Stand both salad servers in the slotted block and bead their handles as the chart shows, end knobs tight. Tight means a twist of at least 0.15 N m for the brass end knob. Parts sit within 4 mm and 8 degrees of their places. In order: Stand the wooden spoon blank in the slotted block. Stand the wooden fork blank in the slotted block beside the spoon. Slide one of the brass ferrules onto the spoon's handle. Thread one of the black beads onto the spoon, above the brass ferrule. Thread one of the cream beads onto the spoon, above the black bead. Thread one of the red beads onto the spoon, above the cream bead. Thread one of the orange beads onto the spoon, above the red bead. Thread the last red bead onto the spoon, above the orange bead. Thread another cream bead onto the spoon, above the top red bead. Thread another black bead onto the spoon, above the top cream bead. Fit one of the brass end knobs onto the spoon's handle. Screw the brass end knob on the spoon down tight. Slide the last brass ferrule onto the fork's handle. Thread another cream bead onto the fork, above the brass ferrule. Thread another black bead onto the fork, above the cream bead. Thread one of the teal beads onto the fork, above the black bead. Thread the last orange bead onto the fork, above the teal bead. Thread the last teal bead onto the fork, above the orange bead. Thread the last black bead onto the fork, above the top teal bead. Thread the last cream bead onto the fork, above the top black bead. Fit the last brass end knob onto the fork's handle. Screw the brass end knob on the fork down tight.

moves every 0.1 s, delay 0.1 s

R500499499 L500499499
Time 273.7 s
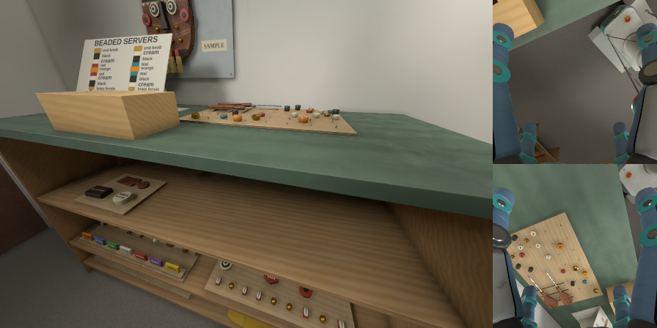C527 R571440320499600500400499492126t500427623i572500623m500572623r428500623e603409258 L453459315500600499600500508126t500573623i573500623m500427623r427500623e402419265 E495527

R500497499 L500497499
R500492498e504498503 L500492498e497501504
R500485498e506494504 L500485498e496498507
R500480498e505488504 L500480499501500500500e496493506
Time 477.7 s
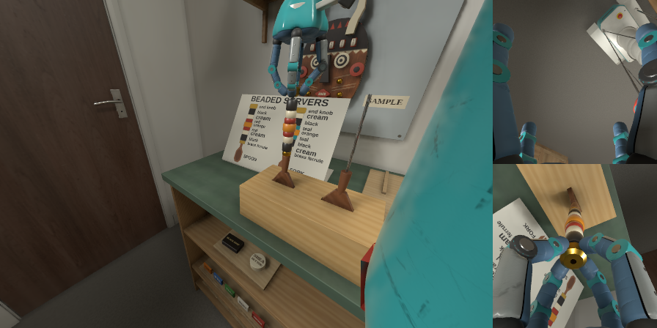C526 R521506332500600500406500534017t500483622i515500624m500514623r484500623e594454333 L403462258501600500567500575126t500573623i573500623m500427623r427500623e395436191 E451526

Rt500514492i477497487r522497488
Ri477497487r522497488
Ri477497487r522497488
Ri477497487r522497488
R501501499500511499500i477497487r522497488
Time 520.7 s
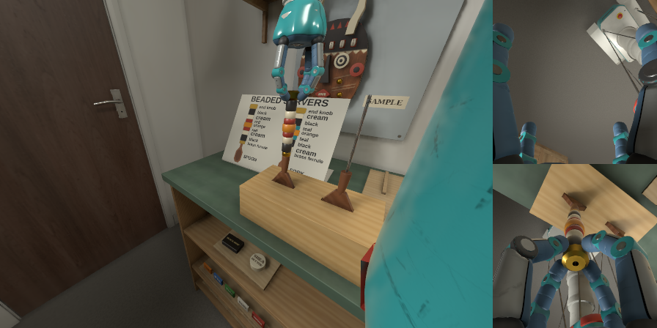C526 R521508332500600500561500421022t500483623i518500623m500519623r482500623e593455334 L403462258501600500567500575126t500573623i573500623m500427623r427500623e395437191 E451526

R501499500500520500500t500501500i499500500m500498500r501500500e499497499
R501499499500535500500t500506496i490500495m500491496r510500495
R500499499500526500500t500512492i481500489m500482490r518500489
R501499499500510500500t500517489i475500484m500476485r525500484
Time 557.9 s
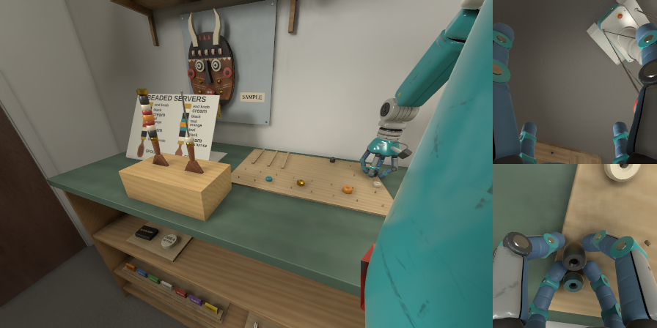C526 R614574377500600500437500578028t500479623i518500624m500520623r480500623e601465331 L403462258501600500567500575126t500573623i573500623m500427623r427500623e395436191 E451526

Rt500504500i494500499m500495500r505500500
Rt500504500i494500500m500495500r505500500
Rt500504500i499500500m500495500r500500499
R500499499t500499500m500494500r500500499
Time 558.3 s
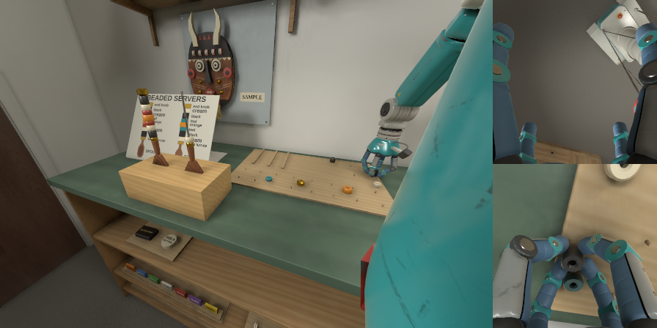C526 R614574377500600501437500578018t500483623i514500624m500515623r484500624e601465331 L403462258501600500567500575126t500573623i573500623m500427623r427500623e395436191 E451526

R500493499t500503498i493500496m500495497r508500496
R499484500t500507496i486500493m500489494r515500494
R496475499t500513494i481500489m500485490r519500491
R492471497499499500500m500485491
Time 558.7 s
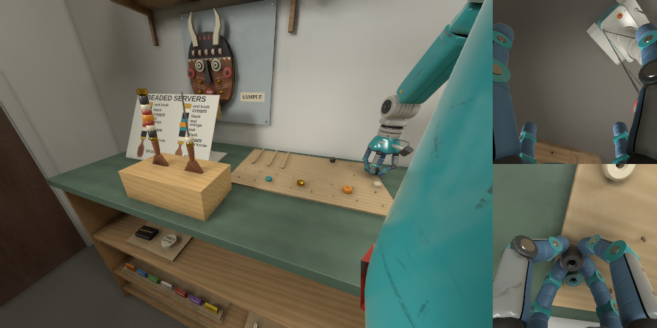C526 R614571376500600501437500578016t500483623i513500624m500512623r484500623e602463330 L403462258501600500567500575126t500573623i573500623m500427623r427500623e395436191 E451526

R485472497499494500500r518500491
R478475496500488500500
R469475493500481500500
R460474491500474500500e508487485
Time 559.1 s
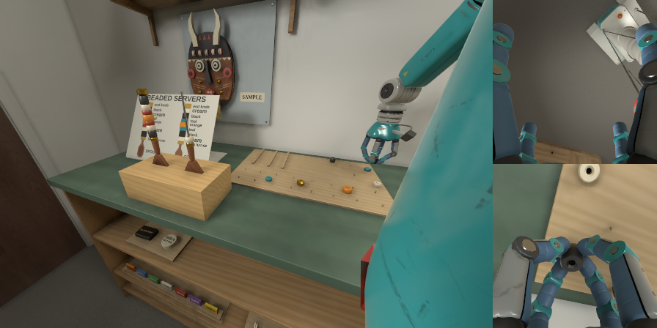C526 R607560375500600500431500572014t500484623i512500623m500512623r485500623e605455325 L403462258501600500567500575126t500573623i573500623m500427623r427500623e395436191 E451526

R452471490500471500500
R447469490500470501500
R446468489500470500500
R445468489500469500500
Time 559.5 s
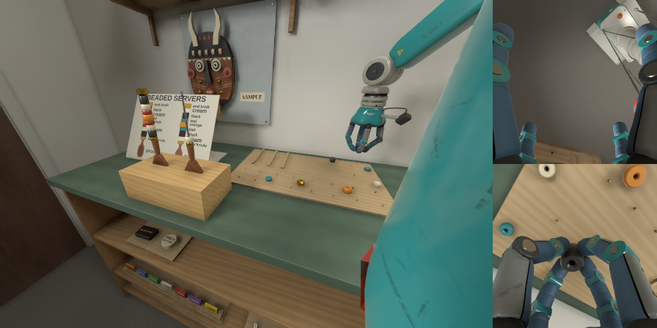C526 R587548371500600500407500538014t500484623i512500623m500512623r485500623e608449319 L403462258501600500567500575126t500573623i573500623m500427623r427500623e395436191 E451526

R444467489500469501500
R445468489499470501500
R445468489499470500500
R445468489500470500500
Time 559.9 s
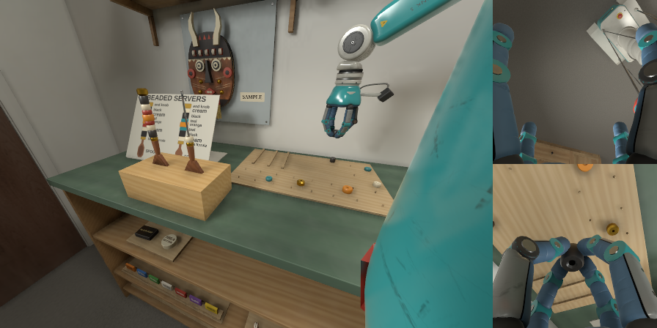C526 R563534367500600500400500493014t500484623i512500623m500512623r485500623e607448319 L403462258501600500567500575126t500573623i573500623m500427623r427500623e395436191 E451526

R444468489500470501500
R444468489500470501500i482499490r518499491
R445468489500470500500
R446468490500470500500i482499490r518499491
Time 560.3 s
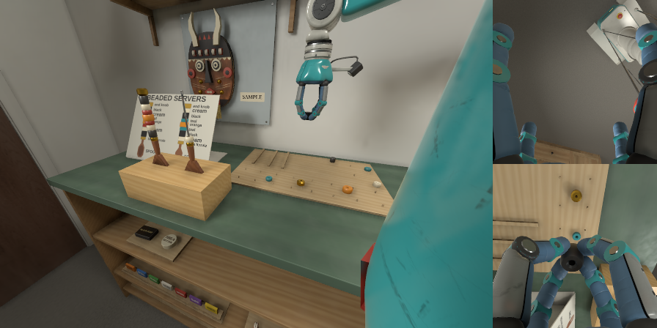C526 R535519362500600500417500445014t500484623i512500623m500512623r485500623e597454331 L403462258501600500567500575126t500573623i573500623m500427623r427500623e395436191 E451526

R451471490499469500500i482499490r518499490
R457474491499467500500i482499490r518499490e467504521
R465480493500466501500i482499491r518499491
R470484494500466501500i482498491r518498491
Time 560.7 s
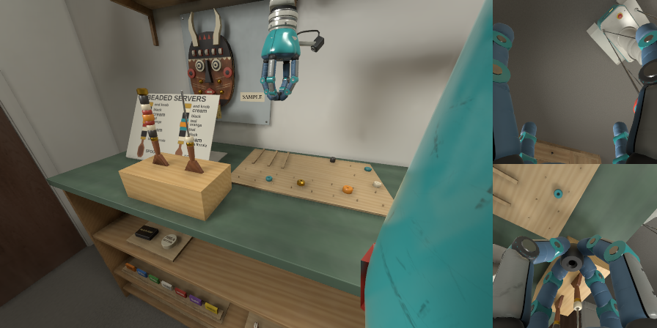C526 R517509358500600499446499416014t500484623i512500623m500512623r485500623e586456339 L403462258501600500567500575126t500573623i573500623m500427623r427500623e396436191 E451526

R465484492500470500500i482498490r518498491
R454480490500475500500i482498490r518498491
R445480489500479500500i482498490r518498491
R442483488500481500500i482498490r518498491
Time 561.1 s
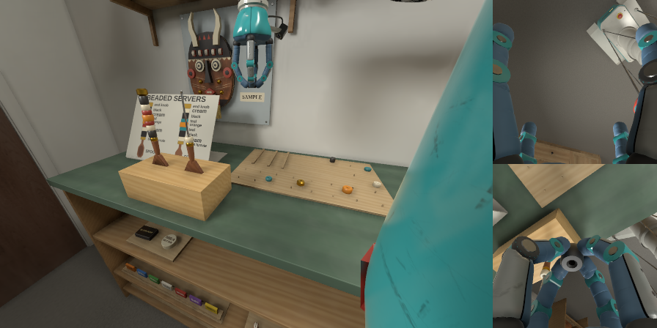C526 R497501354500600499493499400014t500484623i512500624m500512623r485500623e564458347 L403462258501600500567500575126t500573623i573500623m500427623r427500623e395436191 E451526

R446487489501483501500i482498490r518498491
R452491490501485501500i482498490r518498491
R459494491500488500500i482498490r518498491
R466497492500490500500i482498490r518498491
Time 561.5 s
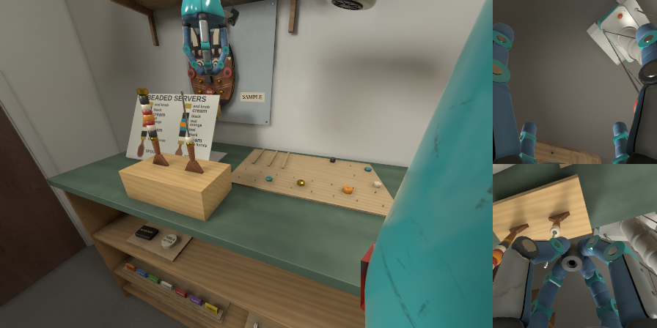C526 R474496350500600499517499401014t500484623i512500624m500512623r485500624e542459347 L403462258501600500567500575126t500573623i573500623m500427623r427500623e395436191 E451526

R473498494500491501500i482498490r518498491
R481498495500492501500i482498490r518498491
R491498497i482498490r518498491
Ri482498490r518498491
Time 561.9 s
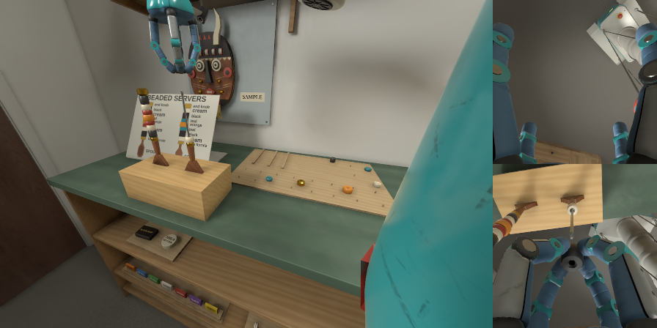C526 R464496348500600499529499404014t500484623i512500624m500512623r485500624e534459346 L403462258501600500567500575126t500573623i573500623m500427623r427500623e396436191 E451526

R501499499501500500500i482498490r518498491
R501499499i482498490r518498491
Rt500512494i482497490r518497491
R502503499i482497490r518497491
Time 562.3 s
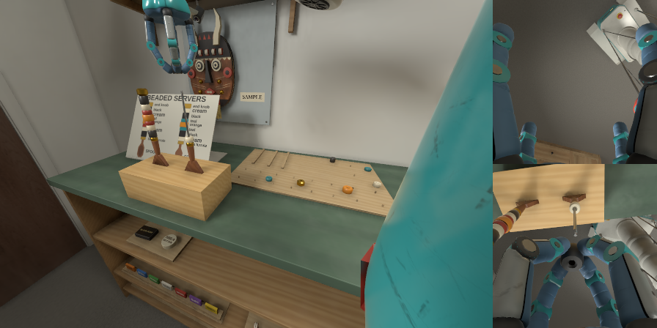C526 R463496348500600500530500404014t500484623i512500624m500512623r485500624e533459346 L403462258501600500567500575126t500573623i573500623m500427623r427500623e396436191 E451526

R503508499i482497490r518497491
R503512499501500500500i482497490r518497491
R502513498i482497490r518497491
R501512498i482497490r518497491
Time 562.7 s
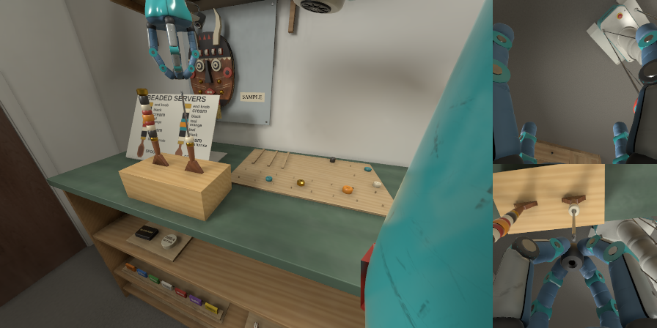C526 R464499348500600500530500404014t500484623i512500624m500512623r485500624e534460346 L403462258501600500567500575126t500573623i573500623m500427623r427500623e395436191 E451526

R501511499i482497490r518497491
R501512500i482497490r518497491
R501513500i482497490m500486492r518497490
R501518499i482497490r518497490
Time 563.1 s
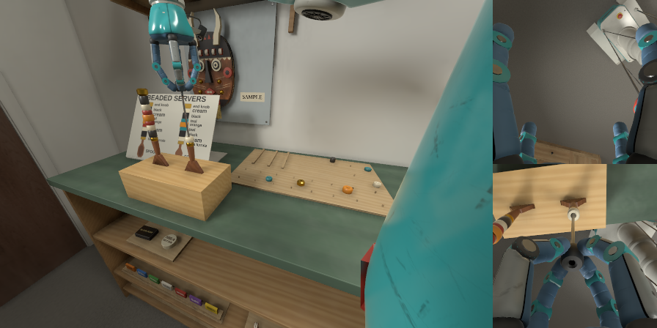C526 R464505347500600501530501404014t500484623i512500624m500512623r485500624e535463347 L403462258501600500567500575126t500573623i573500623m500427623r427500623e395436191 E451526

R501523499i482497490r518497490
R500526500i482497490r518497491
R500526500i482497490r518497491
R501522499i482497490r518497491
